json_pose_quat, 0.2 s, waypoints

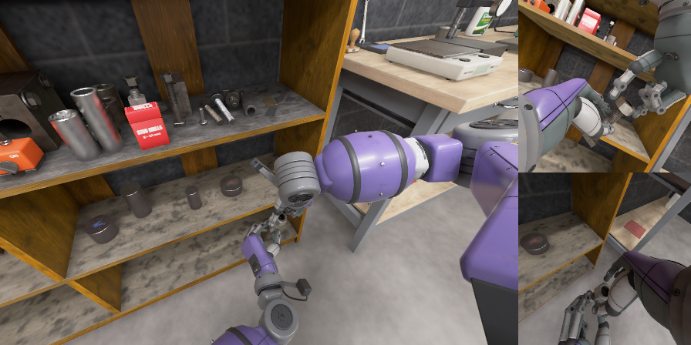R 449 -289 631, 14 30 -94, 21 -94 -26, 35, tips 15 12 125, 15 80 125, 6 44 68, -10 41 61. L 460 -267 585, 48 -81 -33, -86 -37 -35, 13, tips 15 -26 125, 24 -55 126, 6 -54 126, -11 -44 55. Head -36 42. Camera 215 -49 1084, 60 -44 -67, -59 -81 0
{"right": {"position": [0.449, -0.289, 0.631], "rotation": [0.143, -0.981, -0.094, -0.087], "gripper": 0.035, "thumb": [0.015, 0.012, 0.125], "index": [0.015, 0.080, 0.125], "middle": [0.006, 0.044, 0.068], "ring": [-0.010, 0.041, 0.061]}, "left": {"position": [0.460, -0.267, 0.585], "rotation": [0.188, 0.620, -0.530, 0.547], "gripper": 0.013, "thumb": [0.015, -0.026, 0.125], "index": [0.024, -0.055, 0.126], "middle": [0.006, -0.054, 0.126], "ring": [-0.011, -0.044, 0.055]}, "head": [-0.632, 0.735]}

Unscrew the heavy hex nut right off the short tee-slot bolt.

{"right": {"position": [0.448, -0.290, 0.631], "rotation": [0.137, -0.981, -0.096, -0.093], "gripper": 0.033, "thumb": [0.015, 0.014, 0.125], "index": [0.016, 0.080, 0.126], "middle": [0.006, 0.044, 0.073], "ring": [-0.010, 0.040, 0.065]}, "left": {"position": [0.460, -0.266, 0.585], "gripper": 0.000, "thumb": [0.019, -0.055, 0.115], "index": [0.021, -0.040, 0.119], "middle": [0.006, -0.044, 0.120]}}
